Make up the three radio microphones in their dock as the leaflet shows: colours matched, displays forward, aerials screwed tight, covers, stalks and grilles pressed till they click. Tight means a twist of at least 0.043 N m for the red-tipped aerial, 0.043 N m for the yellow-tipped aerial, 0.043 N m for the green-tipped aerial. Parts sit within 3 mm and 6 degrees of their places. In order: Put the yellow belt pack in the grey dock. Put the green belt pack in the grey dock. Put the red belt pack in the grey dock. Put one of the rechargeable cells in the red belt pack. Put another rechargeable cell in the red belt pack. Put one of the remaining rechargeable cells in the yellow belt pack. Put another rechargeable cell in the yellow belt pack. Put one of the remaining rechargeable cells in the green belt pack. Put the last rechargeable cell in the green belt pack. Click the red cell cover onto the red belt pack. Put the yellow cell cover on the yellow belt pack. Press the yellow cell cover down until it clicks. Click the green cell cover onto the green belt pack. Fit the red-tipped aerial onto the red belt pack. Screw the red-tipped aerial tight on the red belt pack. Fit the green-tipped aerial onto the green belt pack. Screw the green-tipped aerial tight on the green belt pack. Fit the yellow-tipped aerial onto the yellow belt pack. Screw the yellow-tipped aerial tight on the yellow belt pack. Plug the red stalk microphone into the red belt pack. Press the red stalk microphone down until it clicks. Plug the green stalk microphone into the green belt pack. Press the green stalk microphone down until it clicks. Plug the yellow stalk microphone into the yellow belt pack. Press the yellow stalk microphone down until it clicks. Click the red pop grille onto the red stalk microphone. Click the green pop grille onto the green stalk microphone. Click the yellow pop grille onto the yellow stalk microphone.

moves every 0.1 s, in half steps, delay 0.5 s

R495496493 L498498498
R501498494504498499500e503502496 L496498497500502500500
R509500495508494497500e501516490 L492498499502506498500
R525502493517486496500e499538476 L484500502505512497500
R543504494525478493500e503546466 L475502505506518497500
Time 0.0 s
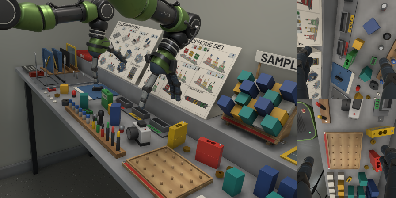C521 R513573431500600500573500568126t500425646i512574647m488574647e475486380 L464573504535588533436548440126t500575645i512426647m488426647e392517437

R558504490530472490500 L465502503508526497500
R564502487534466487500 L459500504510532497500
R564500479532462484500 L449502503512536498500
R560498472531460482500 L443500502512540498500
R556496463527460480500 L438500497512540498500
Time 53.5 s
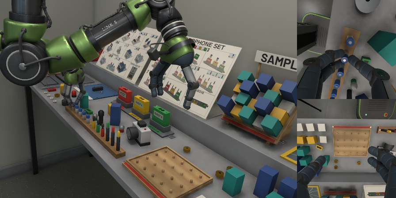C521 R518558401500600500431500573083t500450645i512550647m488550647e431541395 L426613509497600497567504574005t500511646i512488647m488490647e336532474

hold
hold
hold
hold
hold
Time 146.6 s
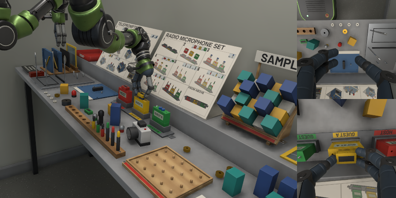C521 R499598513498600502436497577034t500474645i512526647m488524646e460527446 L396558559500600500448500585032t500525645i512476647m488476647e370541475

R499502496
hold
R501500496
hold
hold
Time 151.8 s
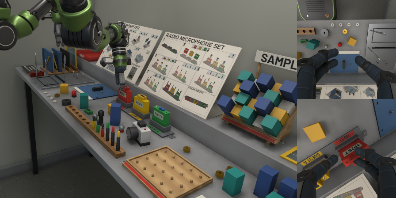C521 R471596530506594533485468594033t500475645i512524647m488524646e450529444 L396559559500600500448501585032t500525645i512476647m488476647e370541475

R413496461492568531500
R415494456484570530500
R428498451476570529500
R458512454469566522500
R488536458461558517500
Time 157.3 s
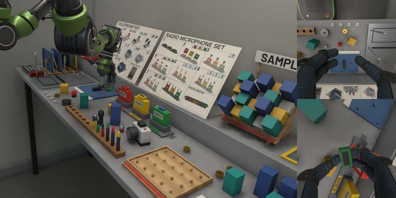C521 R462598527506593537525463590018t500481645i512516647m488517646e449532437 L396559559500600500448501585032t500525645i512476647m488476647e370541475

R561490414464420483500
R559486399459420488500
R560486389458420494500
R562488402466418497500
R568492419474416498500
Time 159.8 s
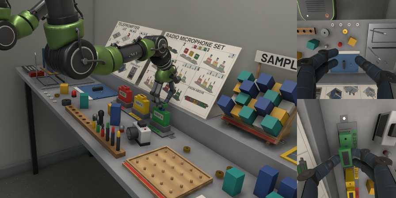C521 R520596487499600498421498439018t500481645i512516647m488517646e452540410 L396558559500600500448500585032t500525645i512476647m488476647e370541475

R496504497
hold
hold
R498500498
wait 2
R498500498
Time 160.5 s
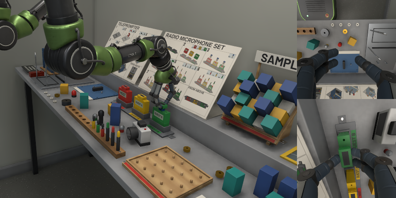C521 R520597486499600498417498444018t500481645i512516647m488517646e452540410 L396558559500600500448500585032t500525645i512476647m488476647e370541475

R498502498
R500504498
R500504498
R500506500
R498506500
R498506500
R498504498
R498504498
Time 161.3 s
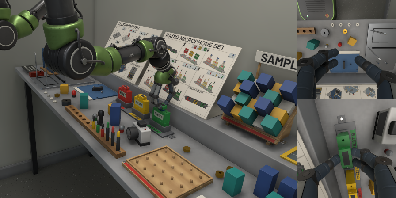C521 R520598486499600498417498444018t500481645i512516647m488517646e452540410 L396558559500600500448500585032t500525645i512476647m488476647e370541475

hold
hold
hold
R500500498t500514495i500488495m500489496
R500504498t500523489i500480491m500481492
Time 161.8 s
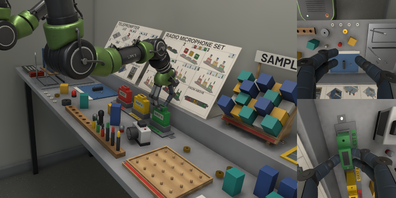C521 R520600486499600498417498444018t500481645i512516647m488517646e452540410 L396558559500600500448500585032t500525645i512476647m488476647e370541475

R500508498t500528485i500476488m500477489
R498512498
R498514498i500476489m500477490
R498516498
R498520498
R498522498
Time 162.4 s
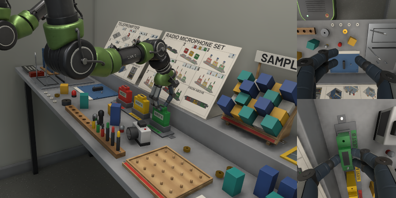C521 R520600486499600498417498444017t500482644i512515646m488517646e452540410 L396558559500600500448500585032t500525645i512476647m488476647e370541475

hold
R499518496
R499510496
R499502496
R499500496
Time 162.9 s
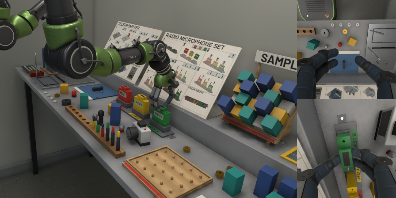C521 R520601487499600499417498444016t500483643i512515646m488517646e452540410 L396558559500600500448500585032t500525645i512476647m488476647e370541475

hold
hold
hold
R498500498t500521490i500482492m500483493
R500496498t500508497i500494498m500494498
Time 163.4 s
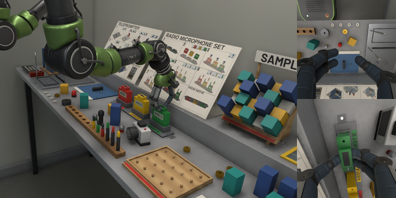C521 R520601486499600498417498444017t500482643i512515646m488516646e452540410 L396559559500600500448500585032t500525645i512476647m488476647e370541475

R497482495500500500500t500499500i500501500m500501500
R490466488500500502500t500498500i500502500m500502500
R469456465497500506500t500497500i500503500m500503500
R444456440495502509500
R423470416492502513500i500505500m500504500
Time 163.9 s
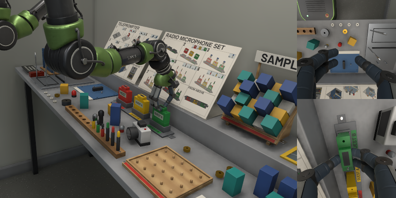C521 R520601486498600498417498444018t500482644i512516646m488517646e452540410 L396558559500600500448500585032t500525645i512476647m488476647e370541475

R411484403490502515500t500498501i500505500
R405498398490502517500t500498501m500503500
R403504398489504519500t500498501
R403506398489504519500t500498501
R405508398488504516500
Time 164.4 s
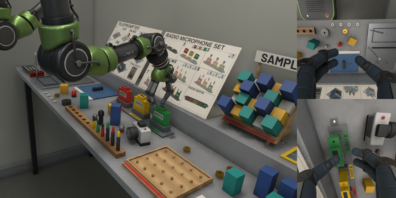C521 R512593478494600496417493445025t500478644i512520646m488521646e447541404 L396558559500600500448500585032t500525645i512476647m488476647e370541475

R405510400490502517500
R410514405490502517500
R428518423492502513500
R451522445495502509500
R472516470
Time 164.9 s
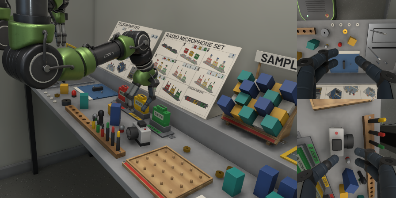C521 R495594459484598490417481447031t500476645i512524646m488524646e436541391 L396558559500600500448500585032t500525645i512476647m488476647e370541475

R488510486
R495504495498500502500
hold
hold
hold
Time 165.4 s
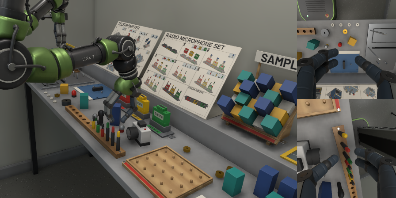C521 R479597442474595484419470450031t500475645i512524646m488524646e424537376 L396558559500600500448500585032t500525645i512476647m488476647e370541475

hold
R498512500t500504500i500496500m500497500
R498526500t500505500m500496500
R498544500i500496500
R498554500i500499500m500499500
R498556500t500508498i500494499m500495499
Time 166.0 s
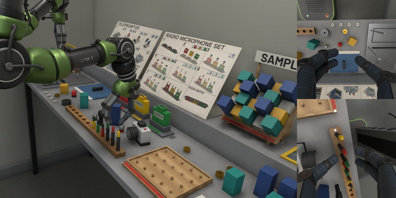C521 R479598442474595483419469450031t500475645i512524646m488524646e424537376 L396558559500600500448500585032t500525645i512476647m488476647e370541475

R498548500t500502499i500499500m500499500
R500530498t500506498i500495499m500496499
R500514498t500496501i500501501m500500501
hold
Rm500501501
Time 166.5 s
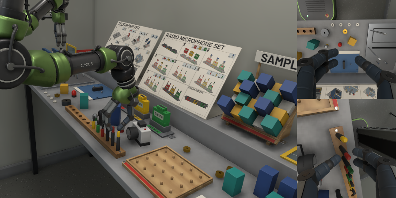C521 R478605442473595483419469450023t500480645i512520646m488520646e424537376 L396558559500600500448500585032t500525645i512476647m488476647e370541475

Ri500501500
hold
Rt500504500i500494500m500495500
Ri500495500
Rt500504500i500495500m500495500
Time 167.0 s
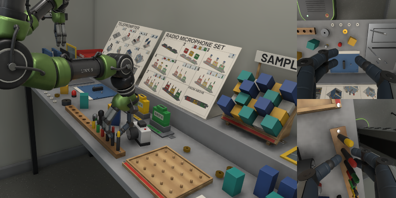C521 R478610442474595483419469450021t500480645i512518647m488518647e425537377 L396558559500600500448500585032t500525645i512476647m488476647e370541475

Rt500504500i500494500m500495500
Rt500504500m500495500
Rt500504500i500494500m500495500
Rt500504500i500494500m500495500
Rt500499500m500494500
Rt500502499i500498499m500498499
Rt500506498i500497498m500497498
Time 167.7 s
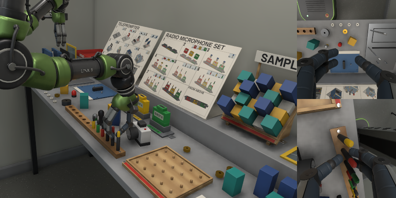C521 R478610442474595483419469450009t500486645i512511647m488512647e425537377 L396558559500600500448500585032t500525645i512476647m488476647e370541475

Rt500507497i500498498
Ri500496498m500496498
Rt500505498
Rm500495498
hold
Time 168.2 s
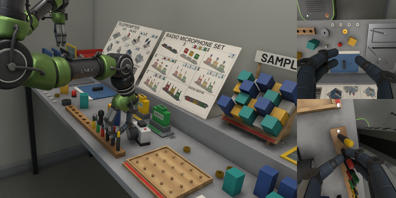C521 R478610442474595483419469450003t500487646i512506647m488508647e425537377 L396558559500600500448500585032t500525645i512476647m488476647e370541475

hold
R498482500
R498460500
R500426502
R499402508500498500500
R497398536500494500500
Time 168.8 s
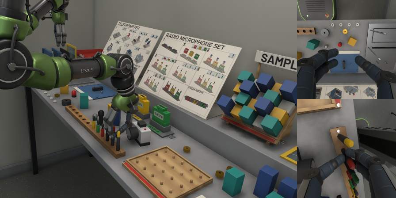C521 R478610442474595483419469450001t500489645i512506647m488508647e425537377 L396558559500600500448500585032t500525645i512476647m488476647e370541475

R496410570500490500500
R495440604500486498500
R497466625502484498500
R495484637502482500500
R494490641502482500500
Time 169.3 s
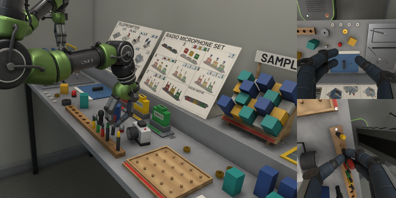C521 R479598443474595484419469450001t500489645i512506647m488508647e424537376 L396558559500600500448500585032t500525645i512476647m488476647e370541475

R494492641502482498500
R493494638502482498500
R493494638504482499500
R493494638504482499500
R495494639504482499500
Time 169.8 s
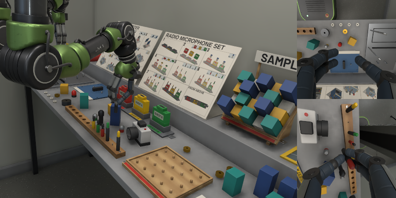C521 R478588469477596481426470440001t500489645i512506647m488508647e439541392 L397558559500600500448500585032t500525645i512476647m488476647e370541475

R495492639504482499500
R495492639504482499500
R495492639504482499500
R495492639504480499500
R495494637504482499500
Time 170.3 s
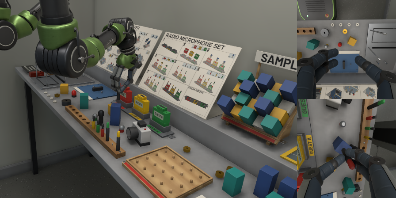C521 R477587498481596479434472430001t500489645i512506647m488508647e448540416 L396558559500600500448500585032t500525645i512476647m488476647e370541475

R495496633504482499500
R495498624504484499500
R496506598504486499500
R496514568504490499500
R499514534
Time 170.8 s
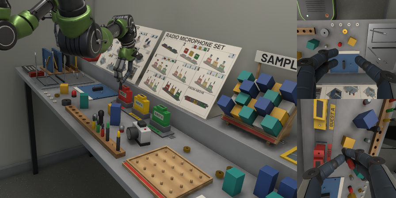C521 R475586527484596478444473422001t500489645i512506647m488508647e453530441 L396558559500600500448500585032t500525645i512476647m488476647e370541475

hold
hold
hold
hold
R498498498
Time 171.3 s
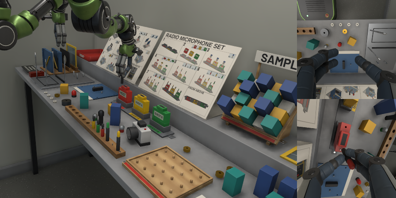C521 R475588546487597478451474417001t500489645i512506647m488508647e455518459 L396559559500600500448500585032t500525645i512476647m488476647e369541475

R498500498
R499504496
R501508496
R501510496
R501508496
R499506496
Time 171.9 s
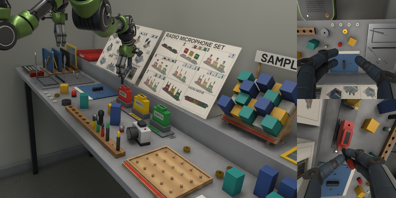C521 R475589547487597479451475416001t500489645i512506647m488508647e455517460 L396559559500600500448501585032t500525645i512476647m488476647e369541475

R498504498
R498504498
R500506498
R501506496
R501506496
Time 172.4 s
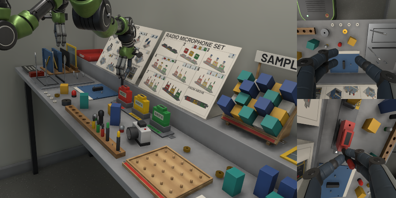C521 R475591547487597479451475416001t500489645i512506647m488508647e455516461 L396558559500600500448500585032t500525645i512476647m488476647e369541475

hold
hold
hold
hold
R501498496500516500500i500497499m500494498
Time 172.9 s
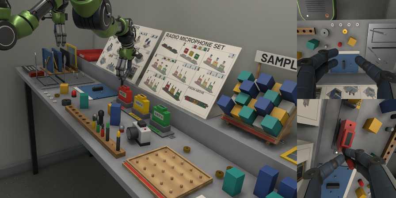C521 R475592547487597479451475416001t500489645i512506647m488508647e455516461 L396559559500600500448500585032t500525645i512476647m488476647e369541475

R501498496500536500500
R501500494500562500500t500505498i500495498m500495498
R501500492500586500500
R501500490500610500500
R501498490500628498500
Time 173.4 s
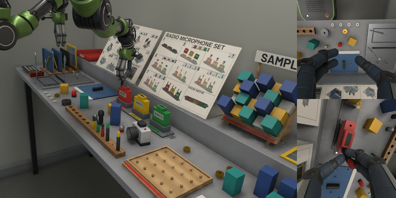C521 R475592547487597479449475417001t500489645i512506647m488508647e455516461 L396559559500600500448500585032t500525645i512476647m488476647e369541475

R501500490500640498500
R499500490500644498500
R499500490500646498500
R497498492500646500500
R495498491498646500500
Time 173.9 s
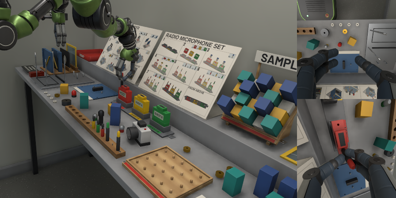C521 R475592546477597489415475454000t500489645i512506646m488508647e455516461 L396559559500600500448500585032t500525645i512476647m488476647e369541475

R493498493498644500500
R493500493498644500500
R493500495500644500500
R493500495500646500500
R492498497500646502500
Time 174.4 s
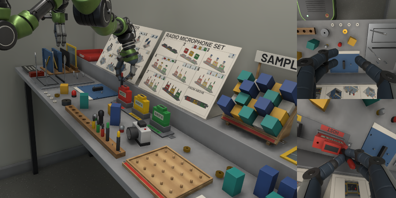C521 R474592546479597514417475549000t500489645i512506646m488508646e455513464 L396558559500600500448500585032t500525645i512476647m488476647e369541475

R492498499500646502500
R494500501500644502500
R494500501500644502500
R496500501500644502500
R498500502500646502500
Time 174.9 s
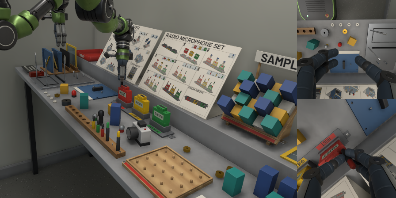C521 R473592546501597525500475597000t500490645i512506646m488508646e456510467 L396558559500600500448500585032t500525645i512476647m488476647e369541475

R500500502502646502500
R499500504502646502500
R501500504502644500500
R501500504502634500500
R502500502502620500500
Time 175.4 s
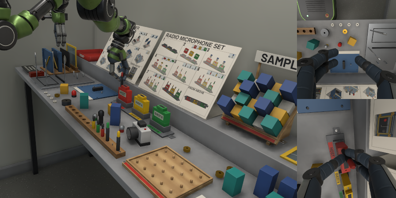C521 R473592546523597510588475541000t500490645i512506646m488508646e457510467 L396558559500600500448500585032t500525645i512476647m488476647e369541475

R502500500502596500500
R502500500502570500500
R500500498502542500500
hold
hold
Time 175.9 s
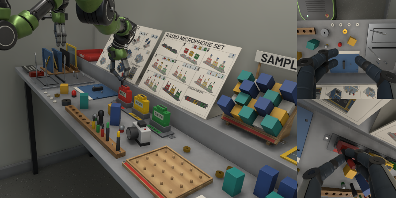C521 R473593547521597486582475449000t500490644i512506646m488508646e457513464 L396558559500600500448500585032t500525645i512476647m488476647e369541475

hold
hold
R501500496500496500500i500496498
R501500496500490500500t500502499i500500499m500499499
R499500496500478500500t500496500i500507500m500506500
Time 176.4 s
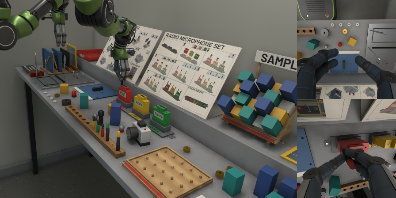C521 R473593547515597481562476425000t500490644i512506646m488508646e457514463 L396558559500600500448500585032t500525645i512476647m488476647e370541475

R499498496500464500500t500492501i500511500m500510500
R497498495500442500500t500491501i500511500m500509500
R495496493500420500500i500509501m500508501
R495498491500394500500t500498500i500504500m500503500
R493498489500374500500i500501500
R495498489500362500500
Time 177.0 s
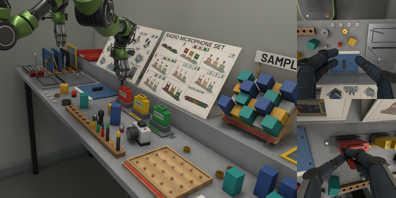C521 R473593547516597482567476430005t500488644i512509646m488510646e457514463 L396559559500600500448500585032t500525645i512476647m488476647e370541475

R495496489500356500500
R497496490500354502500
R499498490498354502500
R501496490498356500500
R501496490498356500500
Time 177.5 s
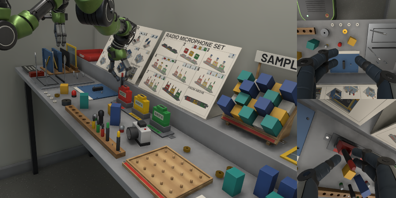C521 R473593547525597496596475486021t500481645i512519646m488518646e457512465 L396558559500600500448500585032t500525645i512476647m488476647e369541475

R503496490498356500500
R503496492498354500500
R505496495498354500500
R505498495498354500500
R505498497498354500500
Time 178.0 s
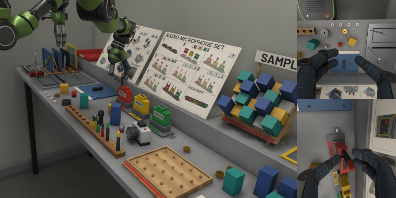C521 R473593546516597520560474575021t500481645i512519646m488518646e457510467 L396559559500600500448500585032t500525645i512476647m488476647e369541475

R502498498498354498500
R502496500500354498500
R502498500500356498500
R502498502500356498500
R501496504500354498500
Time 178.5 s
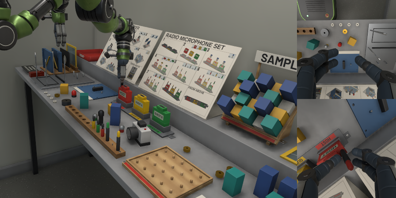C521 R474592546491597524466474590021t500481645i512519646m488518646e456511466 L396558559500600500448500585032t500525645i512476647m488476647e369541475

R499498504500354498500
R497498504500356498500
R497498504500366498500
R497496504502382498500
R498496502502406498500
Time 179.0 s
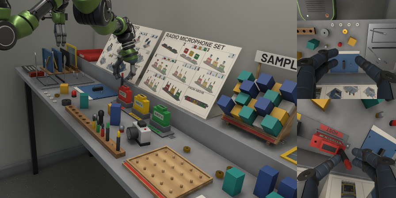C521 R474592546475597505405474516021t500481645i512519646m488518646e455514464 L396558559500600500448500585032t500525645i512476647m488476647e369541475

R498496500502428500500
R498498500500456500500
hold
R498498498
hold
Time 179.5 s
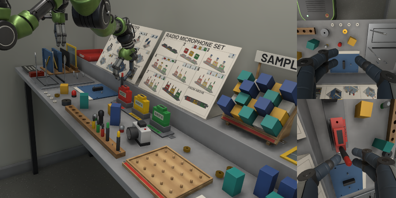C521 R473592547482597482432475432021t500481645i512519646m488518646e455515462 L396559559500600500448501585032t500525645i512476647m488476647e369541475

hold
hold
hold
hold
R499498496
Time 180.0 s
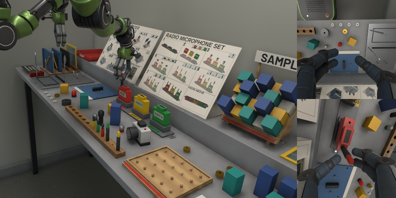C521 R473592548488597478451475417021t500481645i512519646m488518646e455515462 L396559559500600500448501585032t500525645i512476647m488476647e369541475

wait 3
R501498496t500503500i500497500m500496500
R501498494t500504500i500496500
Rt500504500i500496500m500496500
R501498496502502500500t500504500i500496500m500496500
Rt500504500i500496500m500496500
R498498498500504500500t500504500i500496500m500496500
Rt500504500i500496500m500495500
R498498498500506500500t500499500i500501500m500495500
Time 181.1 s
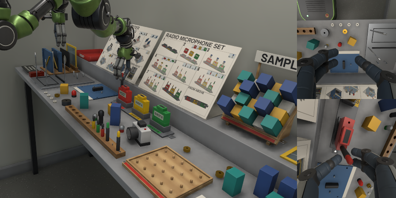C521 R473592547487597478451475417015t500484645i512516646m488515646e455516461 L396559559500600500448500585032t500525645i512476647m488476647e369541475

R501498496500512500500m500495500
R503498496500522500500m500495500
R503498496500544500500t500505498i500495499m500499499
R504498499500568500500t500510497i500492498m500497498
R505498497500598500500t500511496i500492497m500497497
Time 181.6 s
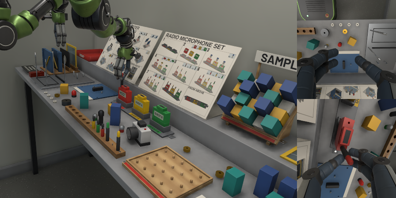C521 R473592547487597478449475418006t500488646i512513647m488510646e455516461 L396558559500600500448500585032t500525645i512476647m488476647e369541475

R506498497500622500500t500508497i500492497
R509498495500638500500t500508497i500490496m500497499
R509498495500646498500i500489496
R509498493500648498500
R507498493500648498500
